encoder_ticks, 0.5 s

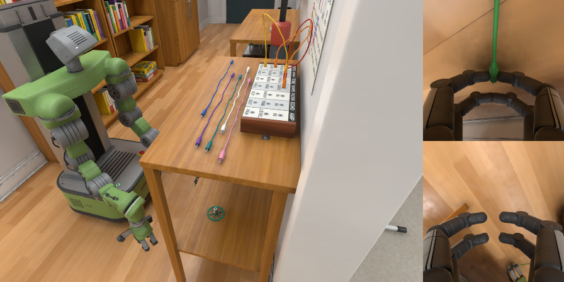R joints 26 -14 59 73 106 164 -70, 433 -368 236, 0 0 -100, -87 50 0, 16, tips 19 -16 130, 18 16 131, -18 15 131, -18 -16 131. L joints -11 0 31 48 27 -63 -95, 583 66 19, 39 -22 -89, 48 88 0, 6, tips 18 11 130, 18 -11 131, -18 -5 129, -18 5 129. Torso joints 46. Base. Camera 885 -799 1183, -25 75 -61, 96 28 -4
2342,1890,2724,2873,3253,3913,1251,16,19,-16,130,18,16,131,-18,15,131,-18,-16,131,1925,2051,2397,2595,2356,1333,966,6,18,11,130,18,-11,131,-18,-5,129,-18,5,129,46,0,0,2048

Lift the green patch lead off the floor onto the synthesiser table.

2341,1890,2724,2874,3253,3912,1252,16,19,-16,130,18,16,130,-18,16,131,-18,-15,131,1943,1827,2517,2793,2374,1266,1012,0,18,-5,119,18,13,112,-18,17,113,-18,-16,113,46,0,0,2048
